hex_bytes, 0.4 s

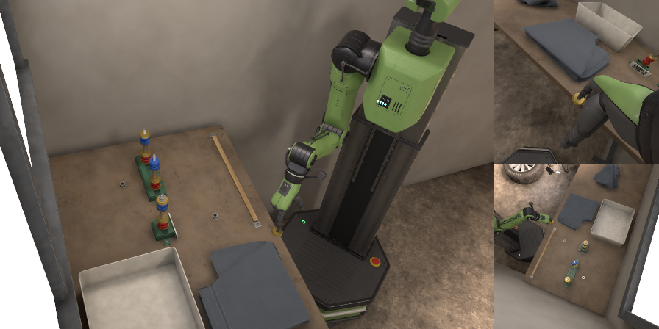R 282 1270 968, 31 95 -1, -73 23 -65, 62, tips 15 -6 124, 15 99 125, 6 44 74, -10 40 66. Base. Camera 2109, 8 73 68, 99 -11 0

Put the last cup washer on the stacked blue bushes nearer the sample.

80C8457DE77982B7D562C7FF8388057FF7C87FD800800800800800800800800800
